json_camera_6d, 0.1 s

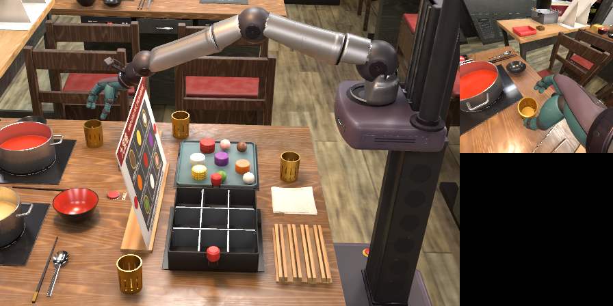R -412 -134 1942, -43 88 21, -58 -45 68, 70, tips 15 4 124, 24 89 126, 6 89 125, -10 40 66, -22 39 60. Base. Camera 1060, 3 -84 -54
{"arm": {"position": [-0.412, -0.134, 1.942], "rotation": [-0.690, -0.170, -0.703, -0.583, -0.445, 0.680], "gripper": 0.070, "thumb": [0.015, 0.004, 0.124], "index": [0.024, 0.089, 0.126], "middle": [0.006, 0.089, 0.125], "ring": [-0.010, 0.040, 0.066], "little": [-0.022, 0.039, 0.060]}, "base": [0.000, 0.000, 0.000]}

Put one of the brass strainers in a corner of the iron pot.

{"arm": {"position": [-0.428, -0.119, 1.946], "rotation": [-0.691, -0.175, -0.701, -0.575, -0.454, 0.680], "gripper": 0.070, "thumb": [0.015, 0.004, 0.124], "index": [0.023, 0.089, 0.125], "middle": [0.006, 0.089, 0.125], "ring": [-0.010, 0.040, 0.066], "little": [-0.021, 0.039, 0.060]}, "base": [0.000, 0.000, 0.000]}
